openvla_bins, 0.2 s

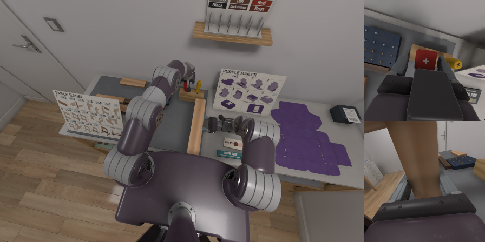R 101 12 905, -98 -15 9, 17 -87 46, 70. L 36 -276 963, 3 -1 100, 100 8 -3, 74. Base. Head 10 62. Camera 927, 0 -47 -88

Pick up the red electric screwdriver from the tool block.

128 128 128 128 128 128 162 129 127 143 128 128 128 200 128 128 128 128 128
